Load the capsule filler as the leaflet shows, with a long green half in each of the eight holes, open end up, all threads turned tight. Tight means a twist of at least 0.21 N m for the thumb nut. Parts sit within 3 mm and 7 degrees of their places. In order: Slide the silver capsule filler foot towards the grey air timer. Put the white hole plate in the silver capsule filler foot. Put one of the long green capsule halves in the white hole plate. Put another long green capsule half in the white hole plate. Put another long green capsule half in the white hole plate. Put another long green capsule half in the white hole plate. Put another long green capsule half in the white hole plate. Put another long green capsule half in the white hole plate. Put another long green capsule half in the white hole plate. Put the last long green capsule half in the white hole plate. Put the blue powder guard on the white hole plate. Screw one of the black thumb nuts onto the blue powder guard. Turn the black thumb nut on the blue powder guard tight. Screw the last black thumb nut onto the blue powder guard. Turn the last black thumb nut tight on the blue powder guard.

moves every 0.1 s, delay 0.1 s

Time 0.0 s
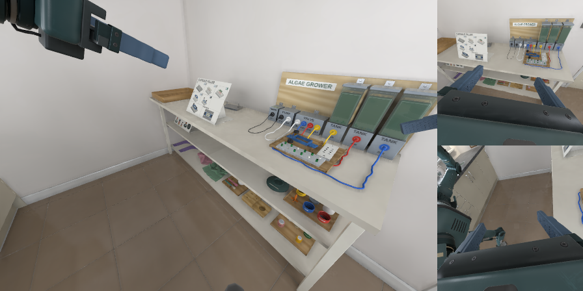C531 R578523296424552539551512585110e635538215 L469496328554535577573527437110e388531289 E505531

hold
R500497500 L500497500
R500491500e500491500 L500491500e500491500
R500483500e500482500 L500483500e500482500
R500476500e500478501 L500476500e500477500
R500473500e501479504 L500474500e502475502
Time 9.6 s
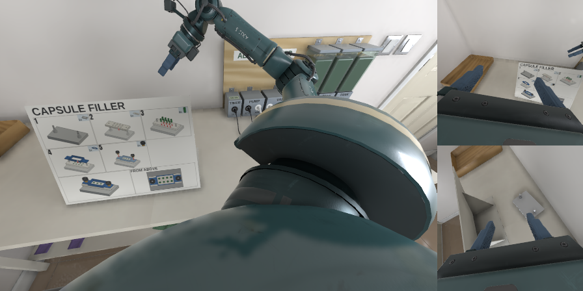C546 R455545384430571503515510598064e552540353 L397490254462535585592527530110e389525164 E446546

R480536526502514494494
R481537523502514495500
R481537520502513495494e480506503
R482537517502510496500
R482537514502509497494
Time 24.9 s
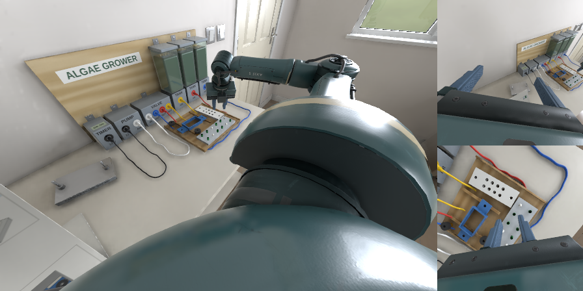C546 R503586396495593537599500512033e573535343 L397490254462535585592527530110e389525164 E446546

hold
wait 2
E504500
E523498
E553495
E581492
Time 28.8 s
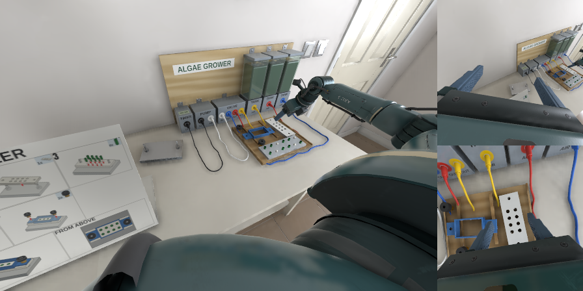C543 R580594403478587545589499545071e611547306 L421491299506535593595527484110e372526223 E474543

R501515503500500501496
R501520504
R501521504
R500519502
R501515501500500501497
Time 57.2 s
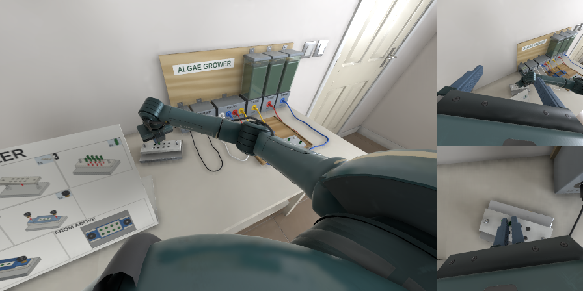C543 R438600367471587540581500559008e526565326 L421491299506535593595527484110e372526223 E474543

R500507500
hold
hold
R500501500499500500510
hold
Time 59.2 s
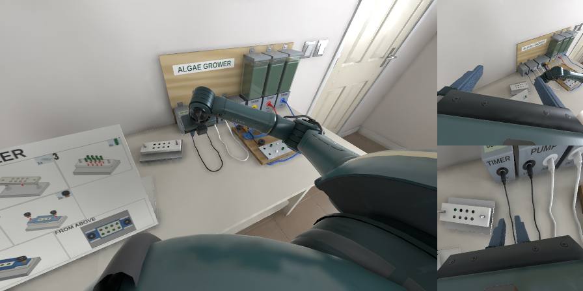C543 R486591367479586546591500540020e569565328 L421491299506535593595527484110e372526223 E474543

R567503502500509499500
R567503501500509500500
R567504501500509500500
R568505501500508499500
R566505501500508499500
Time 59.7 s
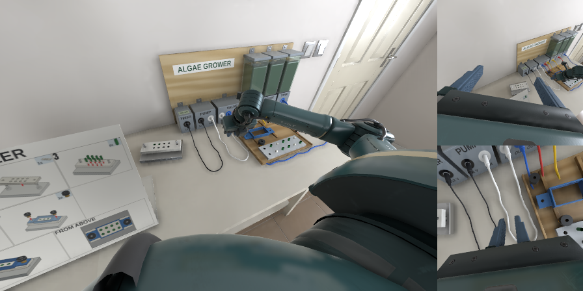C543 R523593367487586550597500525020e599557314 L421491299506535593595527484110e372526223 E474543

R565505502500509500500
R564506501500508500500
R558507501500507500500
R546508501500506500500
R533510500500505500500
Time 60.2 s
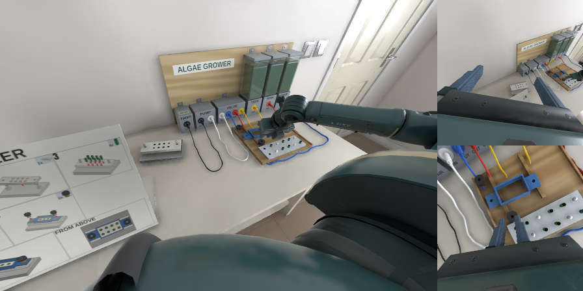C543 R555596368494586551599500511020e618538296 L421491299506535593595527484110e372526223 E474543

R519514500
R508515500
R502510500
hold
hold
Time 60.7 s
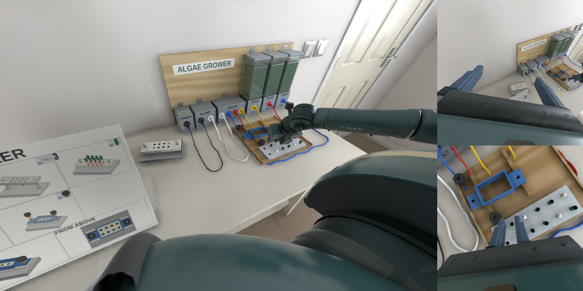C543 R560601368495586552600500509020e619535294 L421491299506535593595527484110e372526223 E474543

hold
R499500500
hold
R500500500
hold
R500501500
R500506500
R501512499500500499497
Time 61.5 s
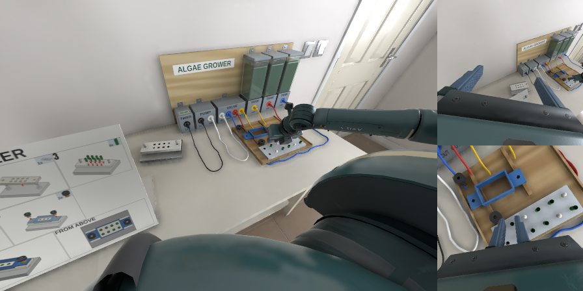C543 R560602368495586552600500509020e619536294 L421491299506535593595527484110e372526223 E474543

R501514499
R500512500
hold
R500502500
hold
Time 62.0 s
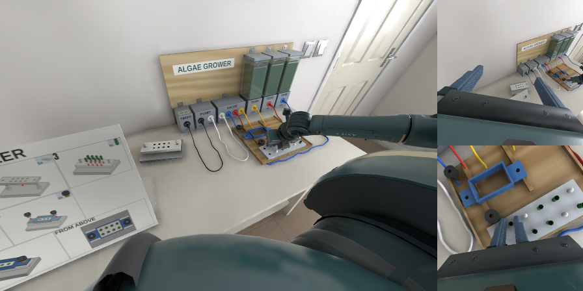C543 R560607368496586552600499509017e618538295 L421491299506535593595527484110e372526223 E474543

R500500500499500500497
R500500500499500500496
hold
R500500500501500500497
hold
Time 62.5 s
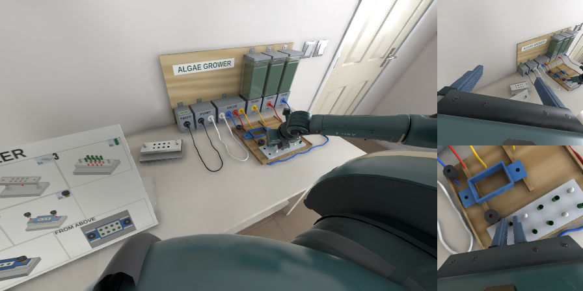C543 R560607368496586551600499509010e618538295 L421491299506535593595527484110e372526223 E474543

R500500499500500500497
hold
R500500500
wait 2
R500491500
R500482500
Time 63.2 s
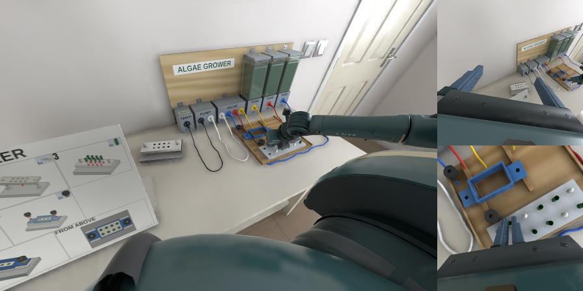C543 R560607368496586551600499509008e618537295 L421491299506535593595527484110e372526223 E474543

R500476500
R498475500
R493476500500499500500
R485479500500498500500
R469486499500495500500
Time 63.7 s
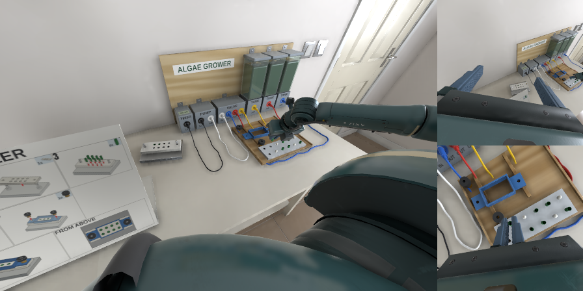C543 R558594367496586551600499510008e619536295 L421491299506535593595527484110e372526223 E474543

R455492498500492500500
R442495497500489500500e474537533
R435496497500488501500e465537537
R432496496500488501500
R432497496500488500500
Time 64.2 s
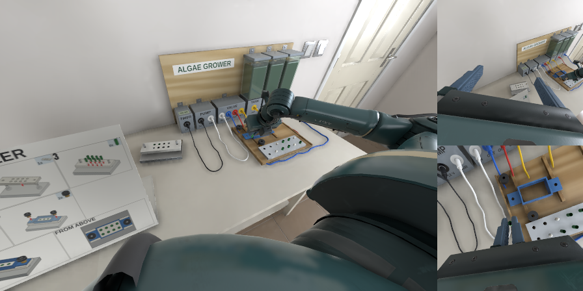C543 R529590366486586549596500527008e603554312 L421490299506535593595527484110e372526224 E474543

R432498496500488500500
R432499495500488500500
R432499495500488501500
R431500495501487501500
R431501495500487501500
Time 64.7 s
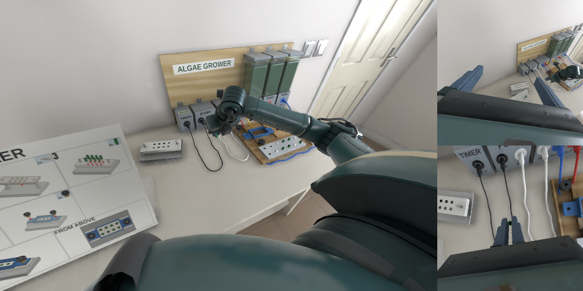C543 R492589364475586545587500549008e573565327 L421490299506535593595527484110e372526224 E474543

R432502495500488501500
R432503495500488501500
R432503495500487500500
R433503495501488500500
R438505495501489501500
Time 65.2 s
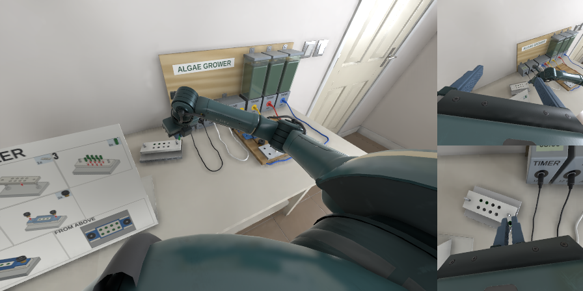C543 R454590362466586537573500568008e541565330 L421490299506535593595527484110e372526223 E474543

R449506496500490501500
R462507497500492501500
R478511499500496501500
R492515500
R499511501
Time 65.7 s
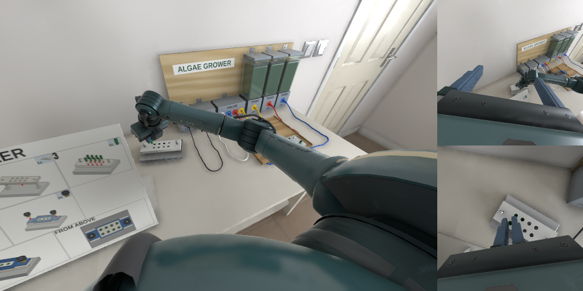C543 R433595361461586533564499577008e526564327 L421490299506535593595527484110e372526224 E474543

hold
hold
R500500500
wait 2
R501503499
R502507499500499500500
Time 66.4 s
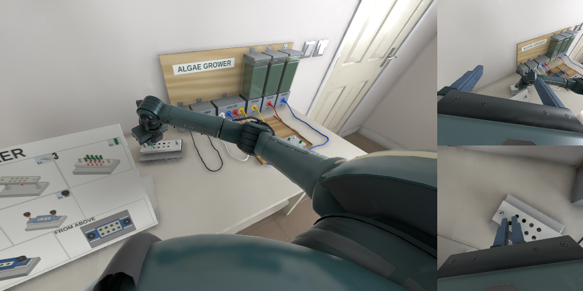C543 R433597361460586533564500577008e527565327 L421490299506535593595527484110e372526223 E474543

R502508499
R501508499
R500509500
R500508500
R501507500
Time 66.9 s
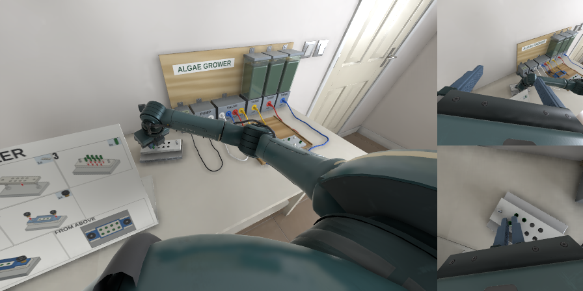C543 R434601361460586533563500578008e528567326 L421490299506535593595527484110e372526223 E474543

hold
hold
hold
R501501500499500500510
hold
R501501500
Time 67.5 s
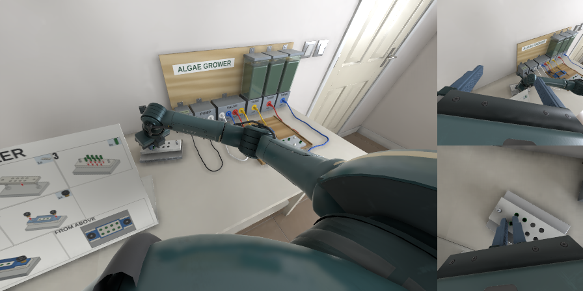C543 R433602360459586532563501578018e528567326 L421490299506535593595527484110e372526224 E474543

hold
R500499501
R500492501
R501483500
R506477500500501500500
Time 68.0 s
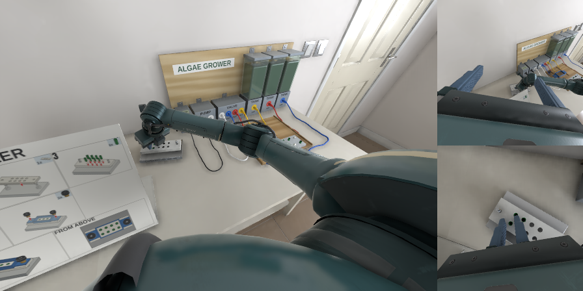C543 R434598360460586532563500578018e528565327 L421490299506535593595527484110e372526223 E474543

R515477501500503500497
R530485502500506500500
R546493502500509500497
R557497503500511500500
R564498503500512500500
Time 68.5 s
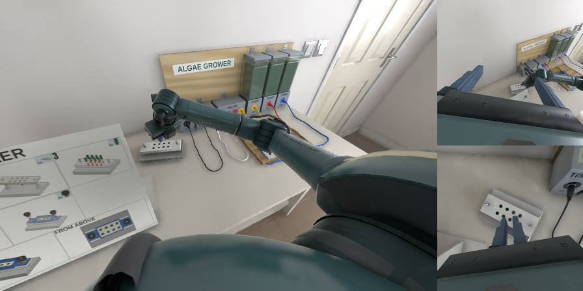C543 R453591361464585537572500569012e544565330 L421490299506535593595527484110e372526223 E474543

R567499503500512499500
R567500502499512499506
R568500502499513499500
R568501503500513500509
R568502503500513500500
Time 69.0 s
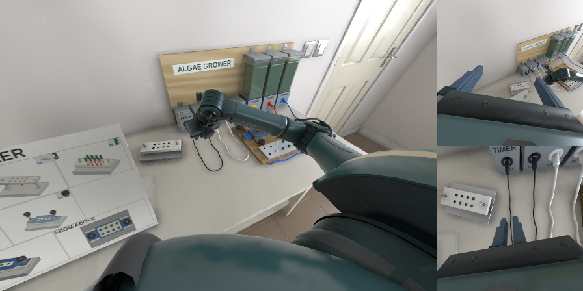C543 R490591362474585545587500550012e575565326 L421490299506535593595527484110e372526223 E474543

R567502502499513499500
R567503502499512499500
R568503502500512500500
R568504502500513500500
R567504502500513499500
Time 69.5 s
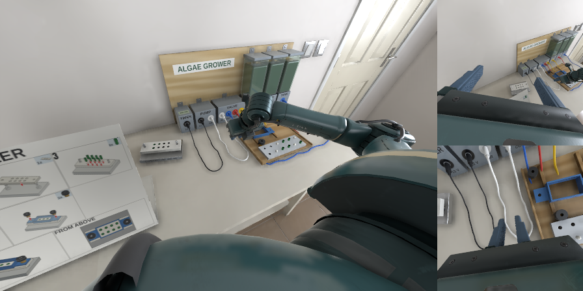C543 R527592362485586549596501528021e605554310 L421490299506535593595527484110e372526223 E474543

R567505502499512499500
R566506502499512499500
R564506501500512499500
R559506501500511500500
R547507501500509500500
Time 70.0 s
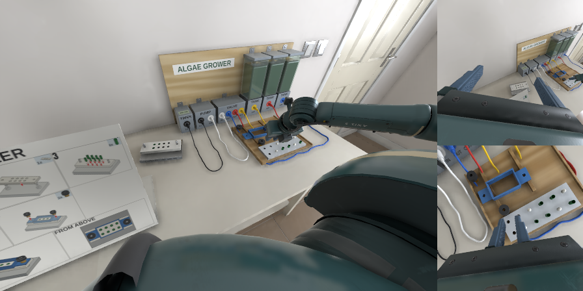C543 R562595363497586551600500506021e620529290 L421490299506535593595527484110e372526224 E474543

R534510501500507499500
R518513500
R507515500
R502510500
R500504500
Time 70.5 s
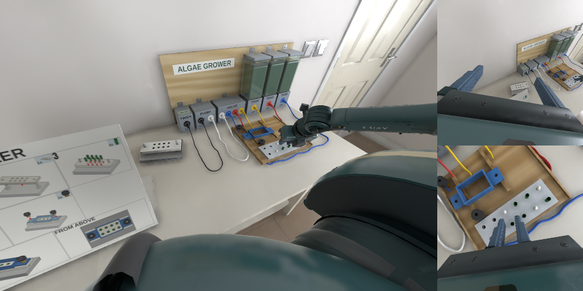C543 R572601363500586551600500500021e621525287 L421490299506535593595527484110e372526223 E474543

hold
hold
hold
R500506500499500501497
R501512499499500501496
R501514499
